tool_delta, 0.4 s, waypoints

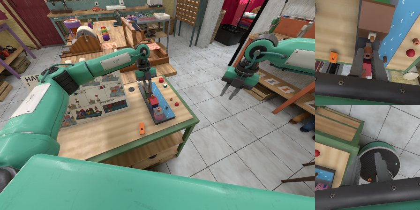R 329 350 358, -2 100 0, 80 1 -60, 27. L -51 425 476, 15 93 -33, 92 -1 39, 15. Base. Camera 552, 0 76 65, 100 0 0

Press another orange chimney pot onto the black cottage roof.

R500500500 L501500504500500500512 B500500500
